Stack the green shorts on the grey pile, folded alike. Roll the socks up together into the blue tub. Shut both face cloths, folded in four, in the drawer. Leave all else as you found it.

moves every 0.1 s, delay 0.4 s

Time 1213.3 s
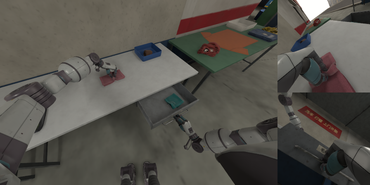C555 R582706322458541581482409536000t522551652i530564654m506562653e646603267 L437670418501600501413501451000t521459653i531438654m503439654e382591303 E494554

hold
Lt505460484i498525488
hold
Lt505460483
Lt505459483i498526488
Li498526487
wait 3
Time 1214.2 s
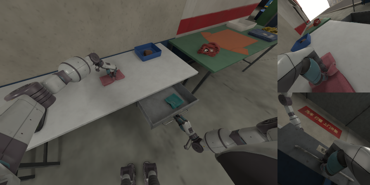C555 R582706322458541581482409536000t522551652i530564654m506562653e646603267 L437670418501600501413501451000t521459654i530438655m503440654e382591303 E494554

hold
L499504499
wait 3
L499496500
L499492500
Rt506531486i498478490m500494497 L499489500
L500487499
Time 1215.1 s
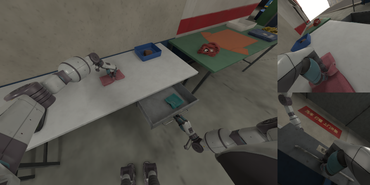C555 R582705322458541581482409536000t522551652i530564654m506562653e646603267 L437670418501600501413501451000t521459654i530438655m503439654e382591302 E494554

L500484499
Ri497480490m500496497 L500484499
L500484500
Rt505532485i497481491 L500484500
